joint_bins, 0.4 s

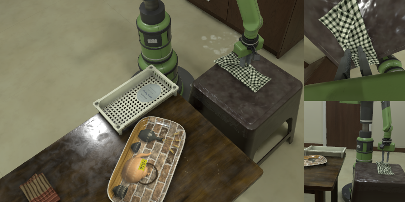R joints -19 101 55 -6 27 23, 428 147 518, 0 1 -100, -22 -98 -1, 20. Camera 1000 -684 1648, -50 30 -81, 62 78 -9

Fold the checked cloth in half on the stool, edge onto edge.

136 126 139 129 118 180 18
